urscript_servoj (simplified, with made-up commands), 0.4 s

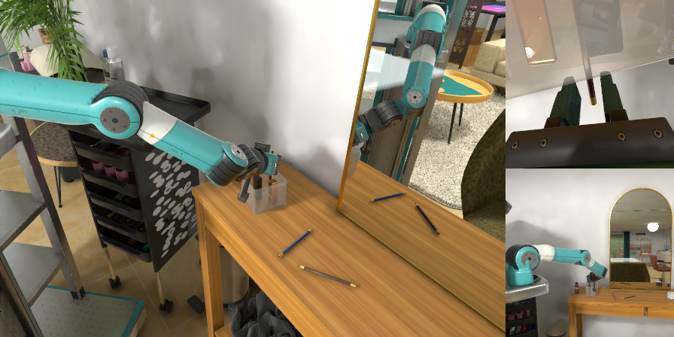R joints -12 91 41 -51 5 142, 832 238 116, 24 84 -48, -96 26 -1, 28. Torso joints 788. Camera 944 -666 688, -15 82 -55, 98 17 0
servoj([-0.2101, 1.5917, 0.7176, -0.8913, 0.0815, 2.4848])
rq_move(180)
set_torso([0.788])

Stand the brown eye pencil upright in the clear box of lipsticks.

servoj([-0.1650, 1.4807, 0.8966, -0.8989, 0.1068, 2.3442])
